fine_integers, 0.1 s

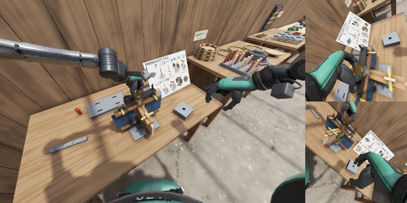R 381 -281 292, 0 1 -100, 76 64 0, 50, tips 15 14 124, 24 79 125, 6 79 125, -10 40 66, -22 39 59. L 486 46 264, 0 0 -100, -92 38 0, 27, tips 15 -26 124, 24 -68 125, 6 -67 125, -10 -41 57, -22 -41 52. Base. Head -3 41. Camera 123 -4 592, 69 -4 -73, -6 -100 1
38101,-28075,29163,-13234,-28467,-85,4992,1472,1440,12396,2381,7934,12522,612,7930,12489,-974,3984,6603,-2150,3925,5934,48617,4630,26369,17453,-26103,-35,2685,1548,-2551,12403,2350,-6793,12501,609,-6679,12524,-959,-4074,5731,-2162,-4120,5177,0,0,0,-591,7236

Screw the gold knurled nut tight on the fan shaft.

38111,-28107,29142,-13233,-28466,-77,4981,1477,1440,12397,2378,7943,12521,609,7935,12485,-978,3977,6602,-2132,3925,5937,48636,4546,26339,12412,-28798,49,1185,1549,-4260,11899,2252,-5985,12285,603,-5696,12194,-964,-4122,5700,-2136,-4135,5127,-4,-14,1,-587,7237
